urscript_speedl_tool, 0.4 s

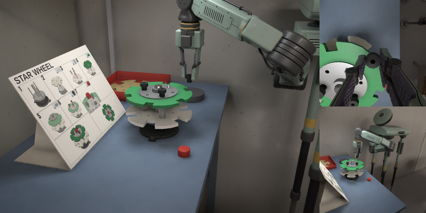R 98 327 1059, 1 100 0, 92 -1 -40, 25. Base. Camera 1380, -1 39 92, 100 1 0

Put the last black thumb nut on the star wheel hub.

speedl(in_tool([-0.073, -0.122, -0.020, 0.00, 0.00, -1.83]), a=5)
rq_move(215)
set_base([0.000, 0.000, 0.000])
